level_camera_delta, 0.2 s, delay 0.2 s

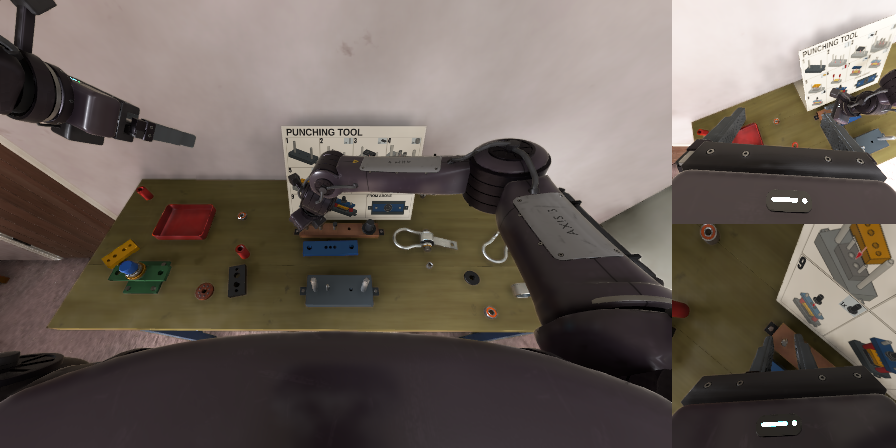R -94 586 386, -27 92 28, 71 -1 70, 30. L -297 226 340, 21 74 64, 89 13 -43, 110. Base. Head 0 57. Camera 651, 0 84 54, 100 0 0

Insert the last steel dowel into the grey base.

R500515500500500500500 L500500500500500500500 B500500500 E501499
